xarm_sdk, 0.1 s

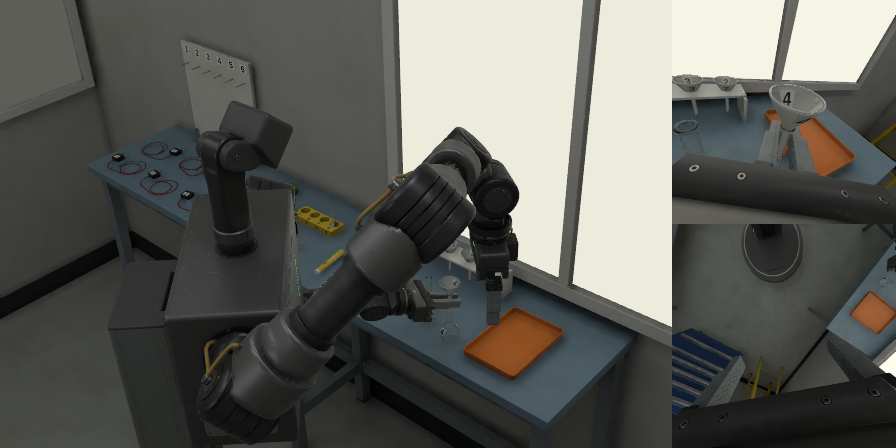R 457 1 532, 0 0 -100, 0 100 0, 110. L 466 516 118, 95 22 -22, 23 -97 0, 13. Camera 255 -1167 1444, -3 84 -54, 100 -1 -7
right.set_servo_cartesian([456.9, 0.7, 531.6, -180.0, 0.0, -180.0])
right.set_gripper_position(850)
left.set_servo_cartesian([466.1, 516.2, 118.2, -179.5, -77.0, 12.8])
left.set_gripper_position(102)

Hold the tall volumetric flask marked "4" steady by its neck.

right.set_servo_cartesian([454.6, 10.8, 516.5, -181.1, -1.3, -181.7])
right.set_gripper_position(541)
left.set_servo_cartesian([464.5, 515.9, 125.5, -179.6, -77.0, 12.9])
left.set_gripper_position(65)
